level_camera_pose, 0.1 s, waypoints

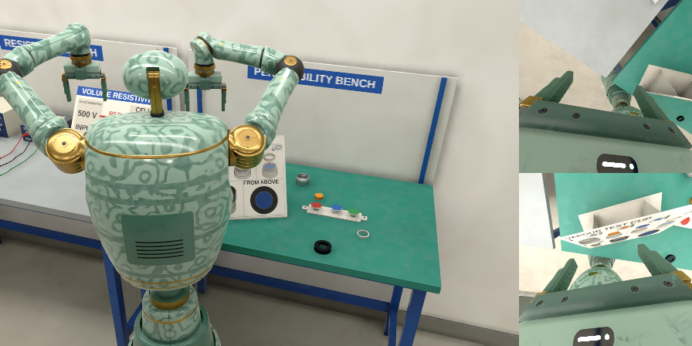R -168 587 1530, 0 100 0, 99 0 12, 110. L -584 578 1568, 0 100 0, 99 0 12, 110. Base. Camera 976, 2 48 88, 100 -3 0
R458647633500600500599500512110 L354644642500600500599500512110 B500500500

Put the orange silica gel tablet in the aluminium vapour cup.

R460647632500600500599500512107 L354644642500600500599500513110
